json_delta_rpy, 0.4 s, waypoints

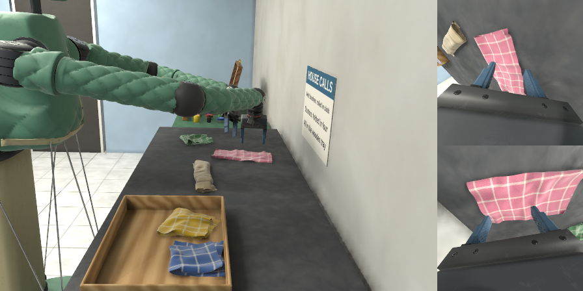R 877 249 936, 1 23 -97, -100 4 0, 85. L 780 386 934, -2 -55 -84, 56 68 -46, 61. Base. Camera 720 -1458 1431, 0 96 -29, 100 1 2

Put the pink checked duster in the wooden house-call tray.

{"right": {"position": {"x": -13.9, "y": -8.8, "z": -2.4}, "rotation": {"roll": -0.5, "pitch": -0.1, "yaw": 0.7}, "grip": 0.81}, "left": {"position": {"x": 11.2, "y": -5.3, "z": -1.3}, "rotation": {"roll": 5.3, "pitch": -6.5, "yaw": -12.6}, "grip": 0.66}, "base": {"forward": 0.0, "left": 0.1, "turn_left": 0.0}}
